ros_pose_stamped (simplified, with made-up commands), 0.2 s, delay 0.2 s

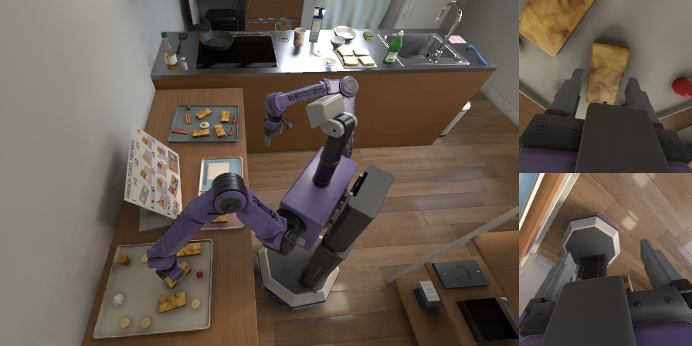R 379 -191 183, 0 0 -100, 0 -100 0, 94. L 348 527 40, 0 0 -100, 99 -10 0, 61. Base. Camera -46 565 1044, 33 -50 -80, -82 -57 2
right_pose: {position: {x: 0.3785, y: -0.1908, z: 0.1831}, orientation: {x: 1.000, y: 0.001, z: 0.000, w: 0.000}}
right_gripper: {position: 0.0940}
left_pose: {position: {x: 0.3478, y: 0.5274, z: 0.0404}, orientation: {x: -0.743, y: -0.669, z: 0.000, w: 0.001}}
left_gripper: {position: 0.0614}
base: {forward: 0.0000, left: 0.0000, turn_left: 0.000}

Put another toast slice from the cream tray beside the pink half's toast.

right_pose: {position: {x: 0.3785, y: -0.1909, z: 0.1831}, orientation: {x: 1.000, y: 0.001, z: 0.001, w: 0.000}}
left_pose: {position: {x: 0.3480, y: 0.5275, z: 0.0303}, orientation: {x: -0.741, y: -0.671, z: 0.000, w: 0.001}}
left_gripper: {position: 0.0574}
